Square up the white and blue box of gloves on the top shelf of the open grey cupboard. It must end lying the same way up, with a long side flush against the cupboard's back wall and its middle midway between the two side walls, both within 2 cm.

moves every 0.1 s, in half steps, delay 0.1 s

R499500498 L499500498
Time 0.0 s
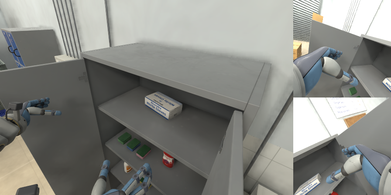C530 R489574299527506596595480475081t513490603i518589604m503590605r489590602e395628231 L415573357558532575576512436081t513510603i518411604m503411605r489410602e366620264

R499494498 L499494498
R499480498e500482500 L499480498e500482500
R500464500e500464500 L500464500e500464500
R500452500e501454502 L500452500e501454502
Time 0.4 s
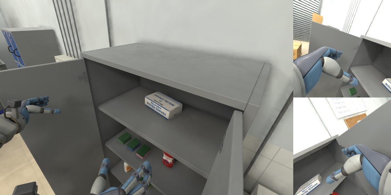C530 R489571299527506596595480475081t513490603i518589604m503590605r489590602e395627231 L415570357558532575576512436081t513510603i518411604m503411605r489410602e366619265

R499450498e503454503 L499450498e503454503
R499452498e501456502 L499452498e501456502
R499456498e500456500 L499456498e500456500
R499464498e497460497 L499464498e497460497
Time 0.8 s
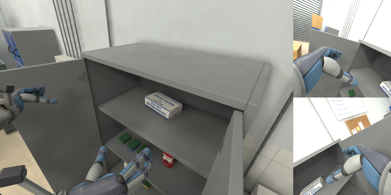C530 R489561299527507596595480475081t513490603i518589604m503590605r489590602e396617231 L415560357558532575576512436081t513510603i518411604m503411605r489410602e366609265

R499478498e496472495 L499478498e495472494
hold
hold
hold
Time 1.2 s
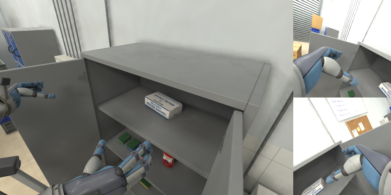C530 R489557299527507596595480475081t513490603i518589604m503590605r489590602e395611231 L415556357558532575576512436081t513510603i518411604m503411605r489410602e365603264

R500498500
hold
Re507502489
Re517502473
Re525504464
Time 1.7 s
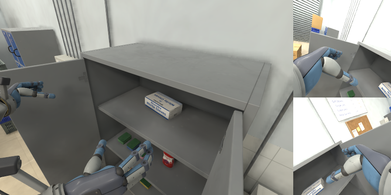C530 R489557299527507596595480475081t513490603i518589604m503590605r489590602e396611230 L415556357558532575576512436081t513510603i518411604m503411605r489410602e365603264

Re527504463
Re529504463
Re531504465
Re532504466
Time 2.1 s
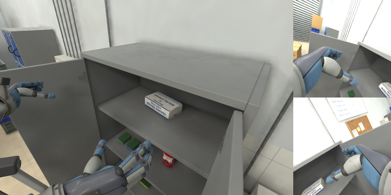C530 R489557299527507596595480475081t513490603i518589604m503590605r489590602e401612222 L415556357558532575576512436081t513510603i518411604m503411605r489410602e365603264

Re535504467
Re536504465
R501502504e533502474 L502504506
R505512516498500501500 L509512518500504500500
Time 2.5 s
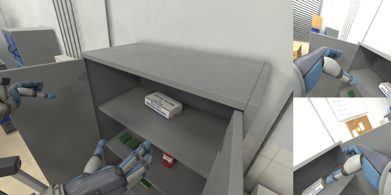C530 R489557299527506596595480475081t513490603i518589604m503590605r489590602e409613215 L415556357558532575576512436081t513510603i518411604m503411605r489410602e365603265

R512526531497498503500 L518524535498506501500
R519538549495498504500 L528538554497510503500
R525544562494498505500 L537548568497512503500
R527548571493496503500 L542552577494514502500
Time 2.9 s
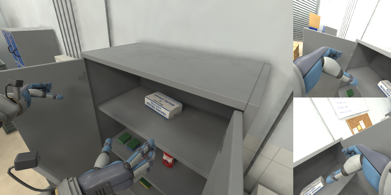C530 R492562305526509596595481476081t513490603i518589604m503590605r489590602e411611216 L419561364561533572573512433081t513510603i518411604m503411605r489410602e365602267

R529550574493496503500 L544550580494514502500e508472542
R530548576492496506500 L546548582497514503500e512470547
R529546577492496506500 L546548582497514503500e518470550
R531546576494498505500 L547546580497514503500e523468554
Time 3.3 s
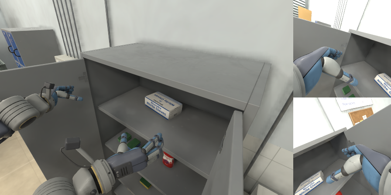C530 R498573321523515596596483480081t513490603i518589604m503590605r489590602e412603225 L429572381567537564566511425081t513510603i518411604m503411605r489410602e367596275

R532544577494498505500 L548544582495514504500
R530542579492496506500 L550542581494514502500
R531540580492496506500 L551542579496514501500
R531538580492496506500 L554540580497516503500
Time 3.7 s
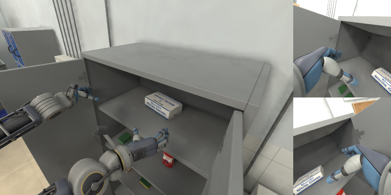C530 R505583338520521596598486483081t513490603i518589604m503590605r489590602e416594239 L440582398572541556557509419081t513510603i518411604m503411605r489410602e374589287

R531536583491496505500 L554538580495516504500
R532534584493496503500 L556536578495516504500
R534534586492496506500 L560536577497516503500
R535534588492496506500 L563534575496516501500
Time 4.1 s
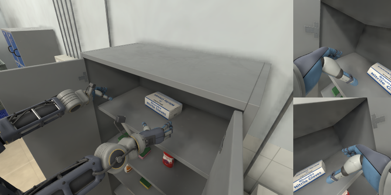C530 R512591357516528595598489486081t513490603i518589604m503590605r489590602e423587256 L452591415577544545547507412081t513510603i518411604m503411605r489410602e383584303

R531530583492496506500 L560530567494516502500
R524522565494498505500 L550522552497514503500
R519516552495498504500e544494539 L541516538498512501500
R517514546495496504500e550496529 L536514532497510503500
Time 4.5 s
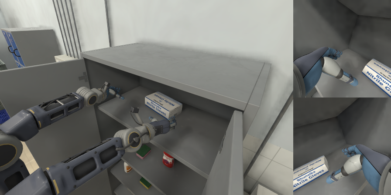C530 R519598374512534593599493489081t513490603i518589604m503590605r489590602e434584271 L465598430581547534536505407081t513510603i518411604m503411605r489410602e396583318

R520516556493496503500e567496528 L546514535497512503500
R525518569493496503500e606498522 L557518541496514501500
R531516576494496505500e639506516 L567520544496516501500
R528514575494496505500e644518522 L571520537495518504500
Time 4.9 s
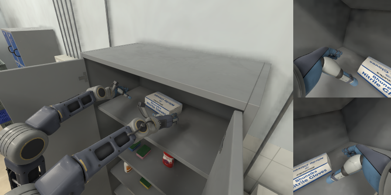C530 R523602387509539592600496492081t513490603i518589604m503590605r489590602e449583277 L475602438583549526528503404081t513510603i518411604m503411605r489410602e410585326

R521514570492496506500 L565516527495516504500
R515508550 L548508515496512501500
R508506529496498501500 L528504506497508500500
R502500512 L510500500
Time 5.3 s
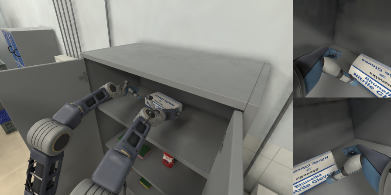C530 R529606401505543590600500494081t513490603i518589604m503590605r489590602e474588282 L489606444584552515517500401081t513510603i518411604m503411605r489410602e421590337

hold
hold
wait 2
L497496497
R496496495 L496494495
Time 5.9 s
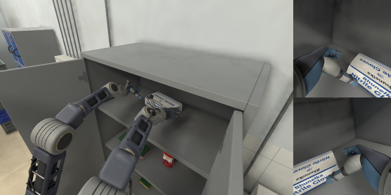C530 R529606403505545589600500495081t513490603i518589604m503590605r489590602e476589284 L491606445584552513516500401081t513510603i518411604m503411605r489410602e422590338

hold
hold
R499498496
hold
